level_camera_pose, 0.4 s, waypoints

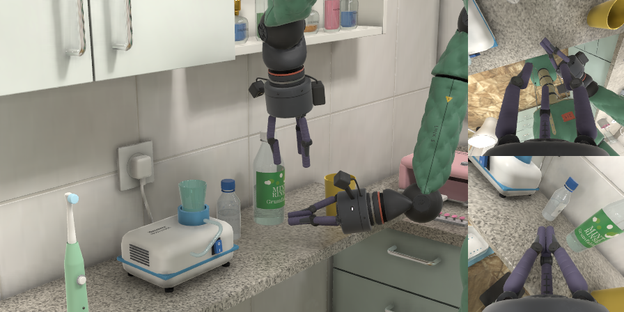R 109 477 1298, -96 19 19, -8 -88 47, 2. L 106 337 1257, 11 98 18, 44 -21 87, 52. Camera 1463, 0 26 97, 100 2 0
R527619574404519519492412547002 L527584564511598518544479587052

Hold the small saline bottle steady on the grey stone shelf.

R520618581405519526495412548046 L523579561511598518544479587052
